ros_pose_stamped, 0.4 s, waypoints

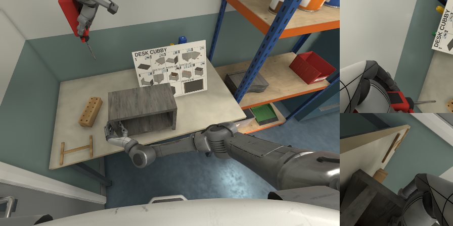R 534 224 906, 99 15 -3, -15 99 -1, 11, tips 16 34 133, 26 61 137, 8 61 136, -11 61 132. L 681 237 1293, 1 56 -83, -100 8 5, 36, tips 14 -24 134, 20 -77 136, 6 -75 135, -11 -73 131. Base. Head -5 56. Camera 129 -2 1573, 55 -5 -83, -9 -100 0
right_pose: {position: {x: 0.5335, y: 0.2242, z: 0.9061}, orientation: {x: -0.058, y: 0.714, z: 0.051, w: 0.696}}
right_gripper: {position: 0.0109}
right_thumb: {thumb_x: 0.0159, thumb_y: 0.0340, thumb_z: 0.1335}
right_index: {index_x: 0.0262, index_y: 0.0609, index_z: 0.1367}
right_middle: {middle_x: 0.0082, middle_y: 0.0613, middle_z: 0.1358}
right_ring: {ring_x: -0.0114, ring_y: 0.0614, ring_z: 0.1317}
left_pose: {position: {x: 0.6810, y: 0.2367, z: 1.2935}, orientation: {x: -0.644, y: 0.708, z: 0.213, w: 0.197}}
left_gripper: {position: 0.0357}
left_thumb: {thumb_x: 0.0143, thumb_y: -0.0242, thumb_z: 0.1335}
left_index: {index_x: 0.0202, index_y: -0.0768, index_z: 0.1357}
left_middle: {middle_x: 0.0056, middle_y: -0.0753, middle_z: 0.1348}
left_ring: {ring_x: -0.0110, ring_y: -0.0731, ring_z: 0.1311}
base: {forward: 0.0000, left: 0.0000, turn_left: 0.000}
head: {pan: -0.089, tilt: 0.976}

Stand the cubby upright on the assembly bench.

right_pose: {position: {x: 0.5429, y: 0.1701, z: 0.9078}, orientation: {x: -0.059, y: 0.713, z: 0.053, w: 0.697}}
right_gripper: {position: 0.0000}
right_thumb: {thumb_x: 0.0279, thumb_y: 0.0900, thumb_z: 0.0955}
right_index: {index_x: 0.0179, index_y: 0.0269, index_z: 0.1177}
right_middle: {middle_x: 0.0054, middle_y: 0.0403, middle_z: 0.1238}
right_ring: {ring_x: -0.0113, ring_y: 0.0520, ring_z: 0.1276}
left_pose: {position: {x: 0.6806, y: 0.2357, z: 1.2947}, orientation: {x: -0.643, y: 0.708, z: 0.214, w: 0.198}}
left_gripper: {position: 0.0203}
left_thumb: {thumb_x: 0.0263, thumb_y: -0.0751, thumb_z: 0.1095}
left_index: {index_x: 0.0211, index_y: -0.0457, index_z: 0.1247}
left_middle: {middle_x: 0.0066, middle_y: -0.0624, middle_z: 0.1307}
left_ring: {ring_x: -0.0105, ring_y: -0.0661, ring_z: 0.1292}
base: {forward: -0.0001, left: 0.0000, turn_left: 0.000}
